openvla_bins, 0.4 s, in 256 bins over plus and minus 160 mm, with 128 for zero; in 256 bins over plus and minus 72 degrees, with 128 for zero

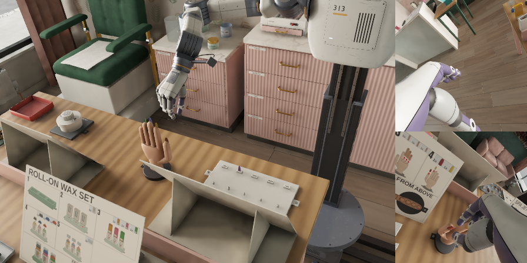R -69 -58 1122, 5 81 59, -62 49 -61, 5, tips 15 33 124, 16 61 125, 6 44 73, -10 40 65, -22 39 59. L 544 -67 786, 8 78 62, 17 -63 76, 96, tips 15 12 123, 21 -106 124, 4 -106 125, -13 -107 122, -28 -104 102. Base. Camera 913, -8 -78 -62

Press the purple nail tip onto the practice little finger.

196 163 144 127 127 128 12 128 128 128 128 128 128 128 127 129 128 128 128 128 128 128 128 128 128 128 128 128 255 128 128 128 128 128 128 128 128 128 128 128 128 128 128 128 128 128 128
